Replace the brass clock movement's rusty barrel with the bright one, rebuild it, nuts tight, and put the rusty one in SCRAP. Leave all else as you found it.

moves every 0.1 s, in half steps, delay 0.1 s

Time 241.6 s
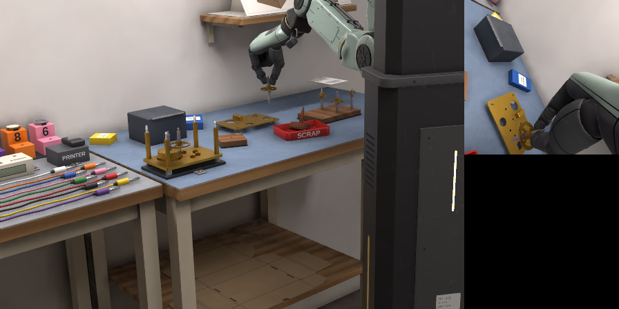C517 R515591723505593537413486547000t519545648i522566650m508554576r486551568e573562615

R425472416
R426478414
R425482411
R425488409
R427492408
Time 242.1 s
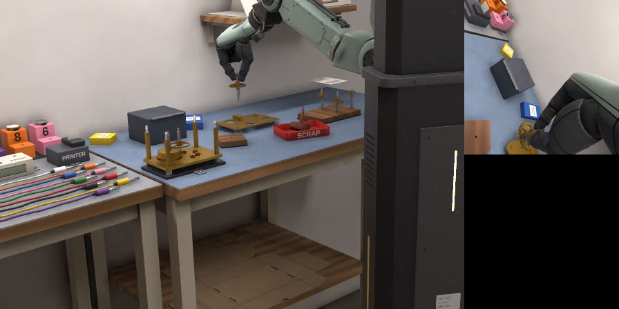C517 R494583699505593537413486547000t519545648i522566650m508554576r486551568e574562607

R427494408
R427498408
R428500410
R431502414
R439504421
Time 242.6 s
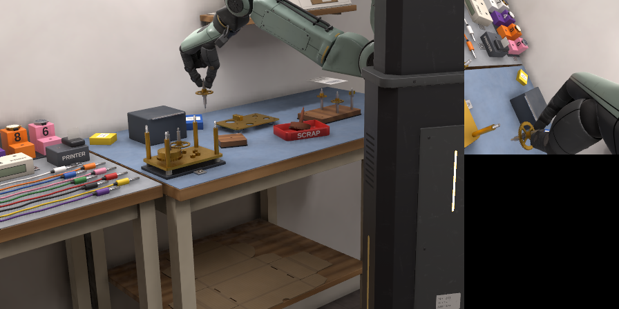C517 R474582673505593537413486547000t519545648i522566650m508554576r486551568e572562606

R454502438
R471502461
R487502482t503515495i502487495r500501499
hold
hold
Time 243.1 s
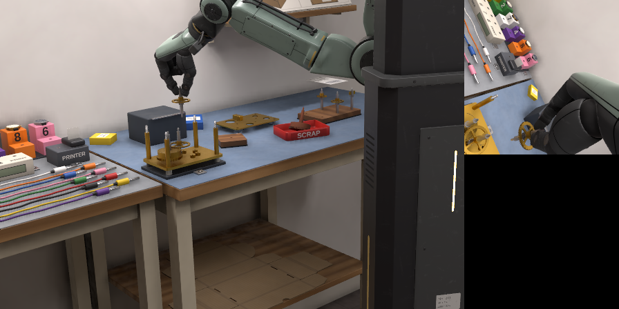C517 R463583659505593537413486547000t519545648i522566650m508554576r486551568e567562606

hold
hold
R500520500
R500542500501500503500
R501554503
